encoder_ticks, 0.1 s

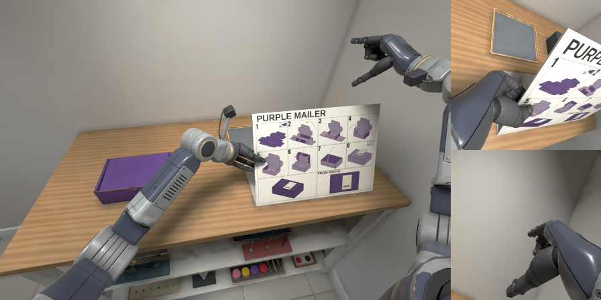R joints 63 69 -28 70 90 -51 -30, 624 -482 389, 79 26 -55, 57 0 82, 71, tips 15 -12 123, 15 104 124, 6 44 75, -10 40 66, -21 39 60. L joints -6 53 -42 75 48 -66 86, 525 -204 141, -25 -86 -43, -87 0 50, 0, tips 16 -42 122, 21 -55 124, 5 -56 124, -13 -56 122, -28 -55 109. Torso joints 529. Base. Head -10 42. Camera 116 -17 577, 73 -13 -67, -17 -98 0
2766,2831,1725,2842,3070,1463,1708,71,15,-12,123,15,104,124,6,44,75,-10,40,66,-21,39,60,1978,2654,1574,2897,2589,1294,3031,0,16,-42,122,21,-55,124,5,-56,124,-13,-56,122,-28,-55,109,529,0,0,2048,1934,2526

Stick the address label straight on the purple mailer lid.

2766,2829,1725,2842,3070,1463,1706,71,15,-12,123,15,105,124,6,43,75,-10,40,66,-21,39,60,2033,2627,1577,2943,2608,1264,2999,0,17,-53,117,20,-47,121,5,-54,123,-12,-52,120,-28,-55,109,530,0,0,2048,1934,2526
